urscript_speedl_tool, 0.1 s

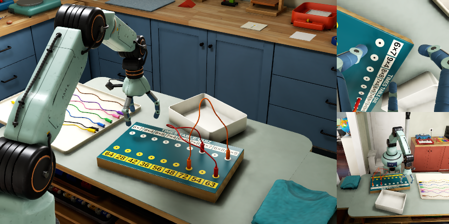R -118 775 1359, 4 100 -3, 55 0 83, 100, tips 0 -58 146, 50 29 146, -51 29 147. Base. Camera 1669, -1 49 87, 100 2 0

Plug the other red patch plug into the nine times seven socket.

speedl(in_tool([0.025, -0.040, -0.029, 0.14, -0.41, -1.47]), a=5)
rq_move(74)
set_thumb([0.000, 0.000, 0.000])
set_index([0.000, 0.000, 0.000])
set_middle([0.000, 0.000, 0.000])
set_base([0.000, 0.000, 0.00])
